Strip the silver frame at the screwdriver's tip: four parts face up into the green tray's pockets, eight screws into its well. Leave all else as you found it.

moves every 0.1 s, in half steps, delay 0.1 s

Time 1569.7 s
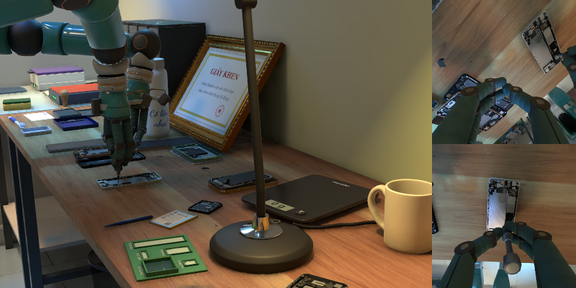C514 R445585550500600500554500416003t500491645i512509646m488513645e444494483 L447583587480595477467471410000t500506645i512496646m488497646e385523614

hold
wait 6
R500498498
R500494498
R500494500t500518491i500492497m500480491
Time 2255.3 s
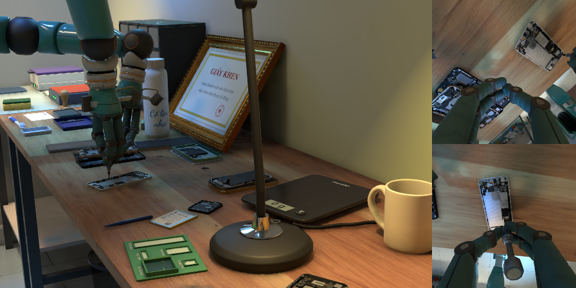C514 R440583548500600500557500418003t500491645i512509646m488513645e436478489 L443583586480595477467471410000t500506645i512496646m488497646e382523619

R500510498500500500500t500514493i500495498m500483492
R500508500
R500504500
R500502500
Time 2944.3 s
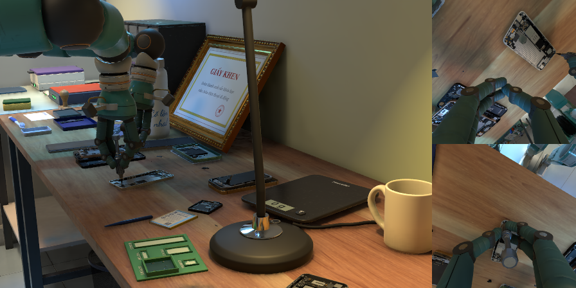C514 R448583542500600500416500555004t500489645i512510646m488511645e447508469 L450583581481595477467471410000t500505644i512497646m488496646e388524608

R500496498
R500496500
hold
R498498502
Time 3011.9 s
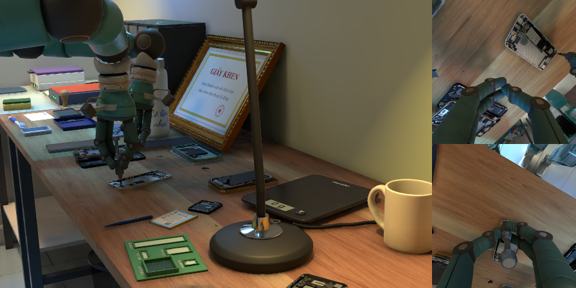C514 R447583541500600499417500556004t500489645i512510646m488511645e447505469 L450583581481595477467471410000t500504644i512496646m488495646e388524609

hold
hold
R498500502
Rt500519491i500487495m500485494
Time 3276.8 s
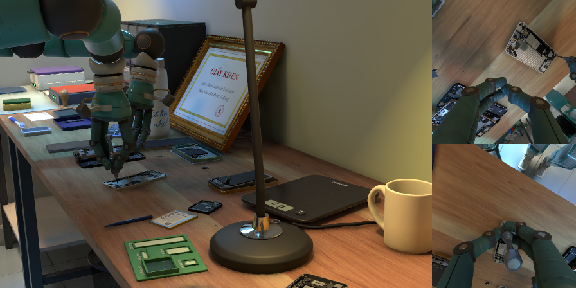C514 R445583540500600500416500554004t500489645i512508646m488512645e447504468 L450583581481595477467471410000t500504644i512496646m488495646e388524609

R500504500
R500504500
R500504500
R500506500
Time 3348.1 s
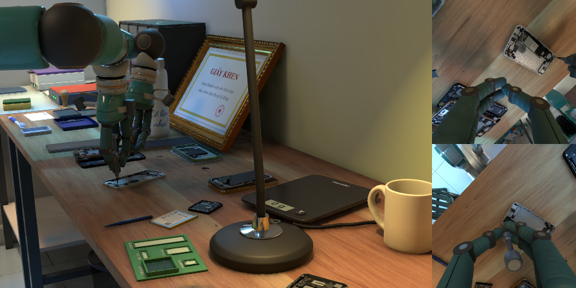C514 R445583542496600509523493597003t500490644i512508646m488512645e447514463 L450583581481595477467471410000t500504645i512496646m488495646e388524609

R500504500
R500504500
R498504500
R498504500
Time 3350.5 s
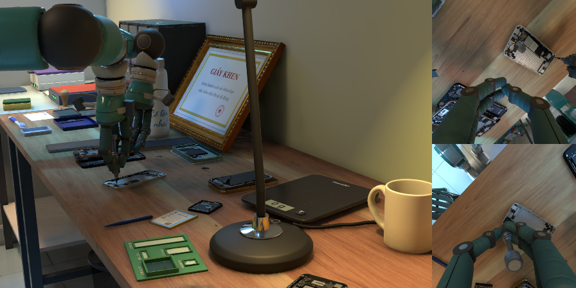C514 R444583542496600509523492597003t500489645i512508646m488512645e447514463 L450583581481595477467471410000t500504645i512496646m488495646e388524609

hold
R500500500
R500496500
R500496500
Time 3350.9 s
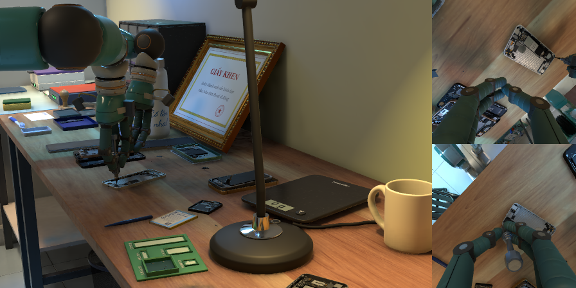C514 R444583542496600509523493597003t500490645i512508646m488512645e447514463 L450583581480595477467471410000t500504645i512496646m488495646e388524609

Rt500515493i500494498m500483492
R500500500t500514494i500495498m500484493
hold
R500504502
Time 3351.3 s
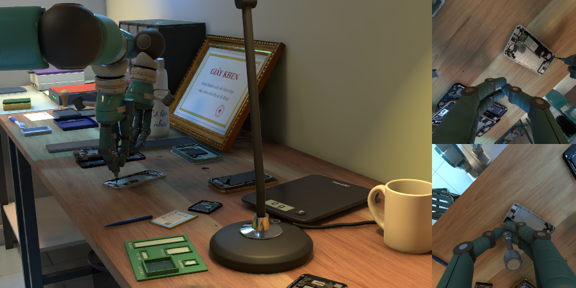C514 R444583542496600509523493597004t500489645i512508646m488512645e447514463 L450583581481595477467471410000t500504645i512496646m488495646e388524609

R500506500
hold
R500504500t500515492i500494497m500483492
R500506500t500517491i500492496m500482491
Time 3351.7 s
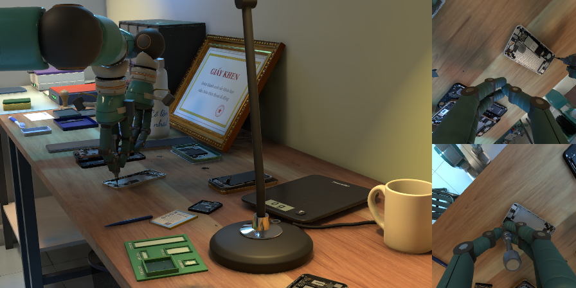C514 R444583542496600509523492597004t500489645i512508646m488512645e447515463 L450583581481595477467471410000t500504645i512496646m488495646e388524609

Rt500519490i500491496m500480491
Rt500520490i500490496m500479490
hold
hold
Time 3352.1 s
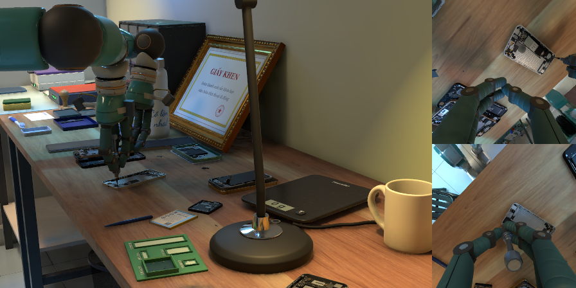C514 R445583542496600509523492597003t500490645i512508646m488512645e447515463 L450583581481595477467471410000t500504645i512496646m488495646e388524609

R500500498
R500496498
R500496500
Rt500515493i500494498m500483493
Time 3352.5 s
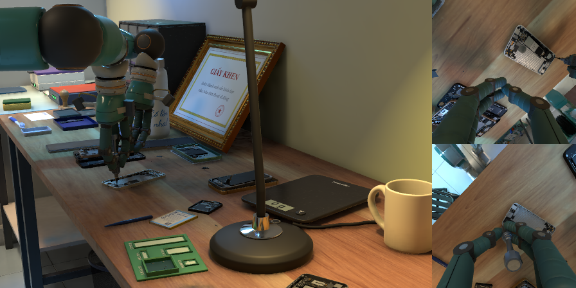C514 R444583542496600509523493597003t500490645i512508646m488512645e447514463 L450583581480595477467471410000t500504645i512496646m488495646e388524609

R500500500t500513494i500495498m500484493
R500502500
R500504500
R500504500
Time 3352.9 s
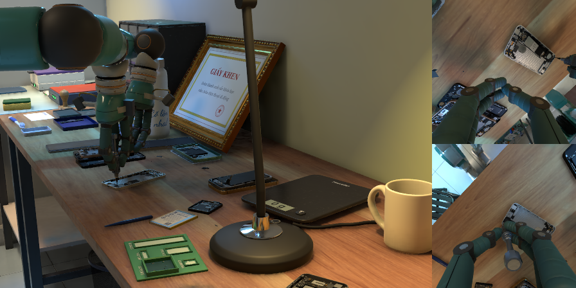C514 R445583542496600509523493597004t500489645i512508646m488512646e447514463 L450583581481595477467471410000t500504645i512496646m488495646e388524609

R500504500
hold
R500502500
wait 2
R502502498500472502500e500496500
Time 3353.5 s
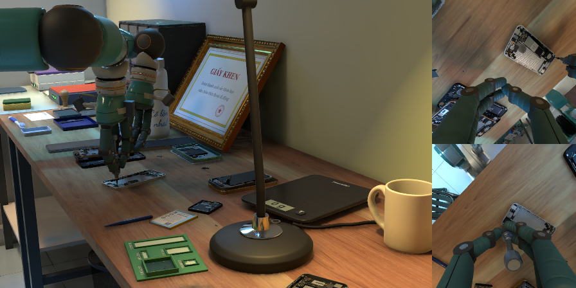C514 R445584542496600509523492597004t500489645i512508646m488512646e447515463 L450583581481595477467471410000t500504645i512496646m488495646e388524609

R504502497500442502500t500515492i500494497m500483492
R504502499500422500500t500517491i500492496m500481491
R502502500500412500500t500519490i500490496m500480490
R502502500500406500500t500520490m500479490e501500518
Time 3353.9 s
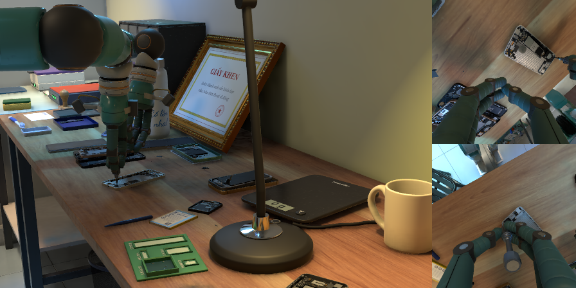C514 R445584542492599507487492599004t500490645i512508646m488512645e448515464 L450583581481595477467471410000t500504645i512496646m488495646e388524609

R504502501500404500500i500490496
R504502501500404500500
R502502502498412500500
R502502502498444500500
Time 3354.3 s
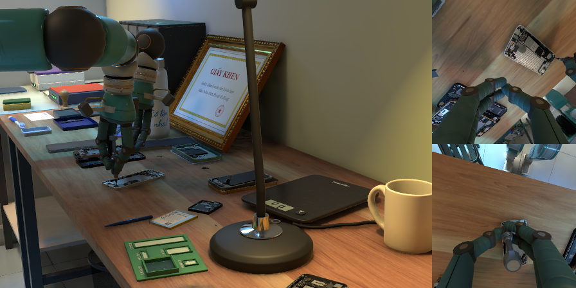C514 R446584541489599500422492562003t500490645i512508646m488512645e448516469 L450583581481595477467471410000t500504645i512496646m488495646e388524609

R500502502500478500500
hold
hold
hold
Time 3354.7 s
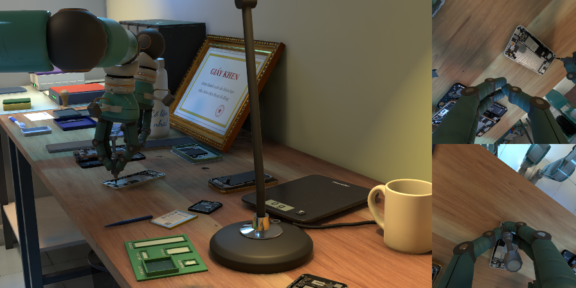C514 R446584542489599497412492547003t500490645i512508646m488512645e448516469 L450583581481595477467471410000t500504645i512496646m488495646e388524609

R500496500
R500492500
Rt500518491i500492497m500481491
Rt500513493i500495498m500484493
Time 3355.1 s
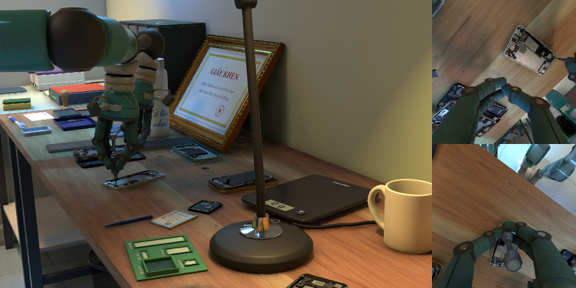C514 R446583542489599497412492547003t500490645i512508646m488512645e448516469 L450583581480595477467471410000t500504645i512496646m488495646e388524609

R502498500
hold
R502500500
R500504500
R500506500
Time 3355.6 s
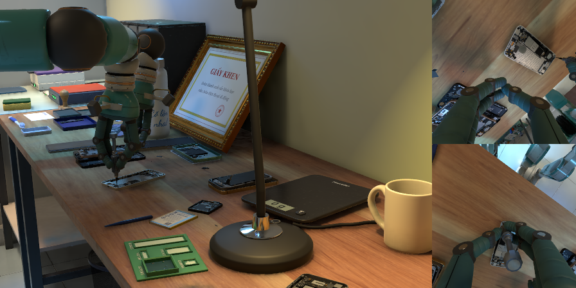C514 R446583542490599498412492548004t500489645i512508646m488512645e448516469 L450583581481595477467471410000t500504645i512496646m488495646e388524609

hold
R500504500
hold
Rt500515493i500494498m500483493
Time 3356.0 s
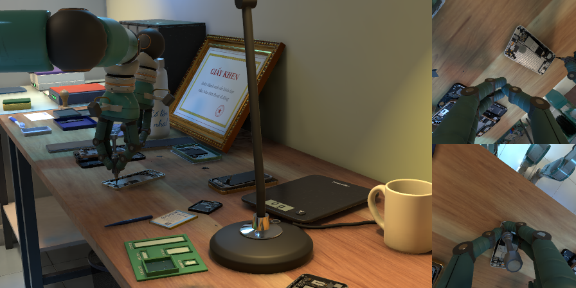C514 R446583542490599498412492548004t500489644i512508646m488512645e448516469 L450583581481595477467471410000t500504645i512496646m488495646e388524609

Rt500517492i500492497m500482492
Rt500519490i500491496m500480490
Rt500520490i500490496m500479490
hold
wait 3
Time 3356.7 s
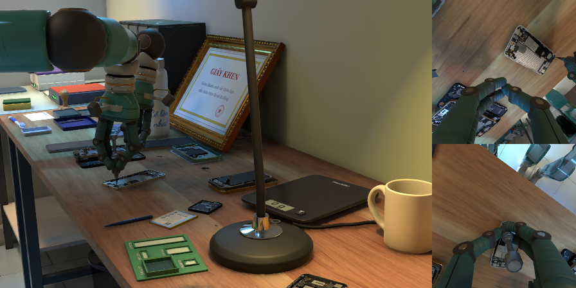C514 R446583542490599498412492548003t500490644i512508646m488512645e448516469 L450583581481595477467471410000t500504645i512496646m488495646e388524609

hold
hold
hold
hold
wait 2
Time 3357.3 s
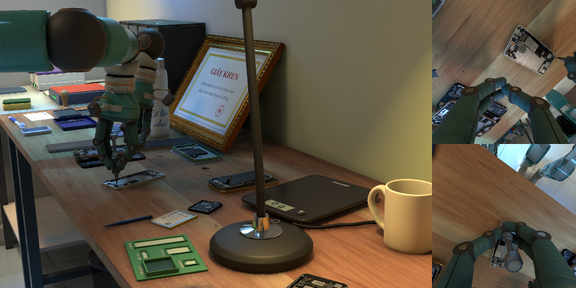C514 R446583542490599498412492548003t500490644i512508646m488512645e448516469 L450583581481595477467471410000t500504645i512496646m488495646e388524609

hold
hold
R500500500
hold
R500496500
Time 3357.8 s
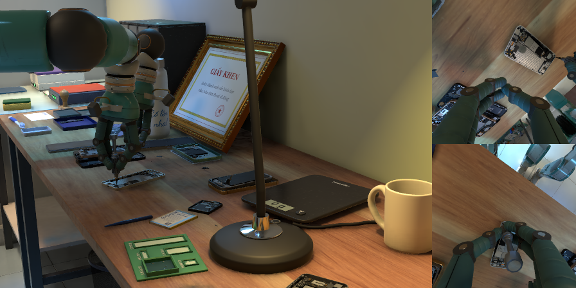C514 R446583542490599498412492548003t500490644i512508646m488512645e448516469 L450583581481595477467471410000t500504645i512496646m488495646e388524609

R500492500t500515493i500494497m500483492
R500488500t500513494i500495498m500484493
R500488500500506500500e500486498
R500492498500538498500e499486494
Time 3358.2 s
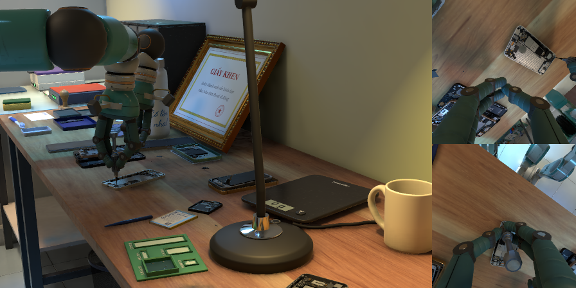C514 R446582542489599498413492548004t500489645i512508646m488512645e448514469 L450583581481595477467471410000t500504645i512496646m488495646e388524609

R498498498500574498500e499494482
R497500496500592500500
R497502496500594502500t500516492i500493497m500482492
R496500499500594500500t500518491i500491496m500481491
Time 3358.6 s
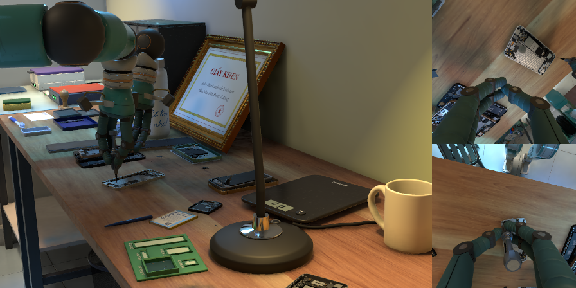C514 R446581541490599503449493586004t500489645i512508646m488512645e447514465 L450583581480595477467471410000t500504645i512496646m488495646e388524608

R494500501500594500500t500520489i500490495m500479490e499490484
R496498501500594500500
R498498500500588500500i500490496
R498500500500556500500
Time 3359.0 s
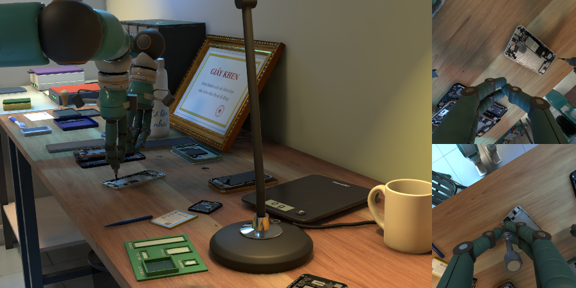C514 R445581541494600508515493599003t500490644i512508646m488512645e447512463 L450583581481595477467471410000t500504645i512496646m488495646e388524609

R498500500500522500500
R500500500t500517491i500492496m500481491
Rt500513494i500495498m500484493
R500500500500506500500
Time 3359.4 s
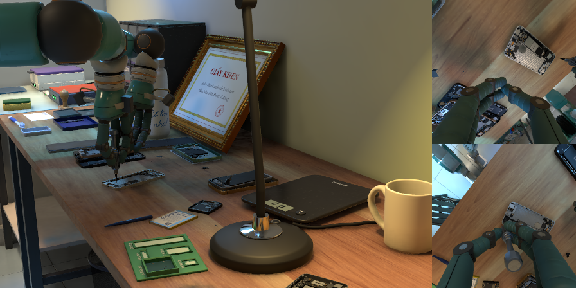C514 R444581542496600509532493594003t500490644i512508646m488512645e447513462 L450583581481595477467471410000t500504645i512496646m488495646e388524609

R500500500500542500500
R498500502500580500500e500494498
R496500503500598500500
R497500505500602500500t500516492i500493497m500482492
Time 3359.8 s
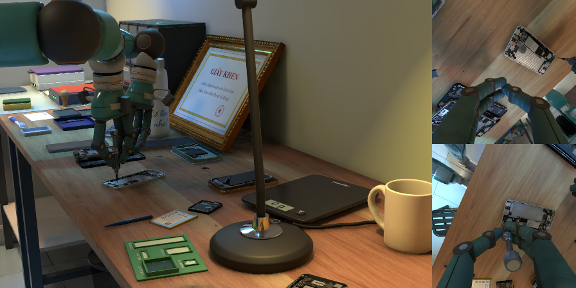C514 R444581542499600510558493581004t500489645i512508646m488512645e447512462 L450583581481595477467471410000t500504645i512496646m488495646e388524609

R497500505500602500500t500518491i500491496m500481491
R499500504500602500500t500520489i500490495m500479490e501494516
R499500504500604498500
R501500504500604498500i500490496
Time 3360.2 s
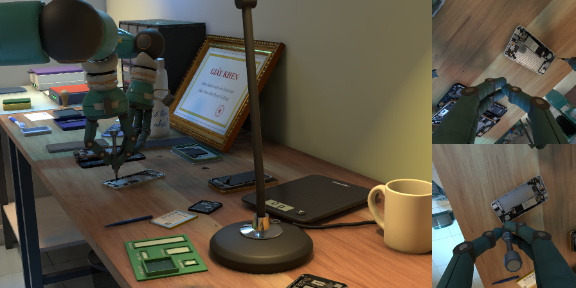C514 R444581542506600508598493520003t500490645i512508646m488512645e447512464 L450583581480595477467471410000t500504645i512496646m488495646e388524609

R501500504500604500500
R503500504502602500500e500498524
R503500504500602500500
R503500504500596500500
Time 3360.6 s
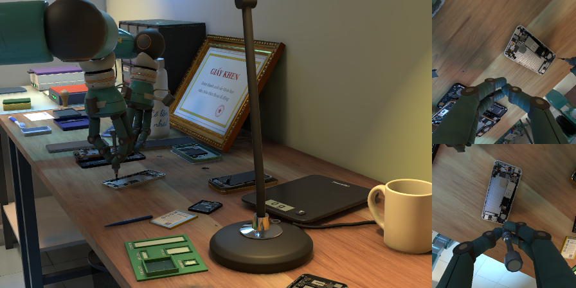C514 R445581543510599500579492439003t500490644i512508646m488512645e448512470 L450583581480595477467471410000t500504645i512496646m488495646e388524608

R500504502500562500500
R500510500
R500510500t500517491i500492497m500481491
R500510500t500513494i500495498m500484493
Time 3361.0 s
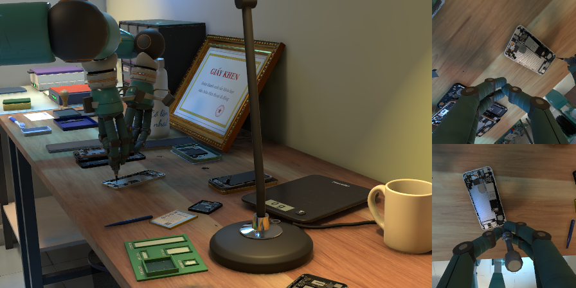C514 R445582543509600496552492415003t500490644i512508646m488512645e448513472 L450583581481595477467471410000t500504645i512496646m488495646e388524608

R500508500
R500506500
Rt500515493m500483492
R500506500t500517492i500492497m500481492
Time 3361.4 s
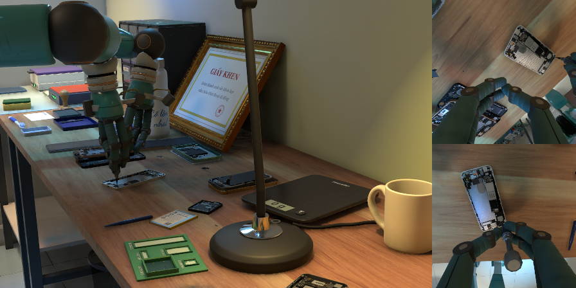C514 R445583544509599497552492415004t500489645i512508646m488512645e448514472 L450583581481595477467471410000t500504645i512496646m488495646e388524609

Rt500519490i500490496m500480490
Rt500520490m500479490
hold
hold
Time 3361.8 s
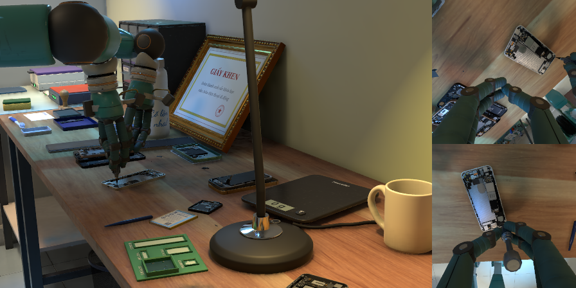C514 R445583544509599497552492415003t500490645i512508646m488512645e448514472 L450583581481595477467471410000t500504645i512496646m488495646e388524609

R500500498
R500496498
hold
R500496500t500515493i500494498m500483493
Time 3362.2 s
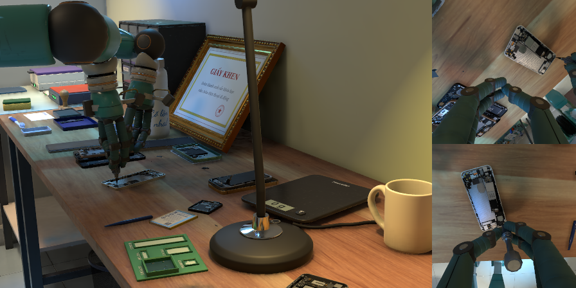C514 R445583543509600496552492415003t500490645i512508646m488512645e448514472 L450583581480595477467471410000t500504645i512496646m488495646e388524609

R500500500t500513494i500495498m500484493
R500502500
R500504500
R500504500
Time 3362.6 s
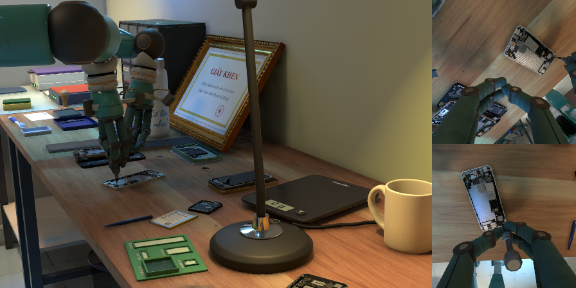C514 R445583543509600497552492415004t500489645i512508646m488512646e448514472 L450583581481595477467471410000t500504645i512496646m488495646e388524609

R500504500
R500506500t500515493i500494497m500483492
Rt500517491i500492496m500481491
Rt500519490i500490496m500480491
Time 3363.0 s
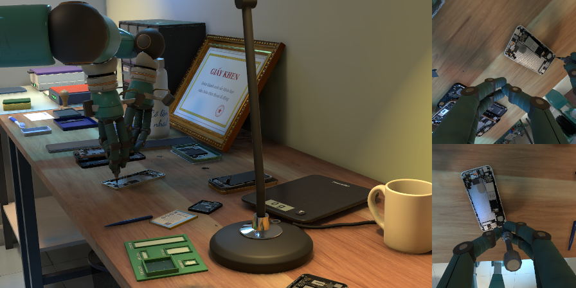C514 R445583544509599497552492415004t500490645i512508646m488512645e448514472 L450583581481595477467471410000t500504645i512496646m488495646e388524609

Rt500520489i500490496m500479490
hold
hold
R500500498
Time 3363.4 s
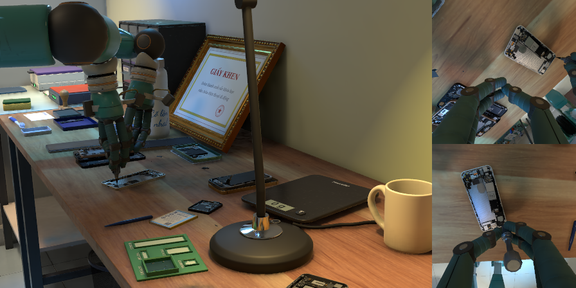C514 R445583544509599497552492415003t500490644i512508646m488512645e448514472 L450583581481595477467471410000t500504645i512496646m488495646e388524609

R500496498
R500496500
R500496500t500514493i500494497m500483492
R500500500t500513494i500495498m500484493
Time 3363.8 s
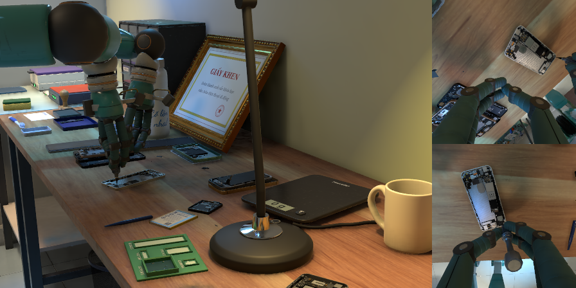C514 R445583543509600496552492415003t500490644i512508646m488512645e448514472 L450583581480595477467471410000t500504645i512496646m488495646e388524609

R500502500
R500504500
R500504500
R500504500
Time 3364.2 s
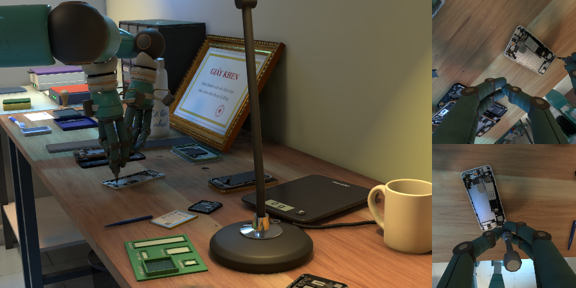C514 R445583543509600497552492415004t500489645i512508646m488512645e448514472 L450583581481595477467471410000t500504645i512496646m488495646e388524609

R500506500
Rt500515493i500494498m500483493
Rt500517492i500492497m500482492
Rt500519490i500490496m500480491
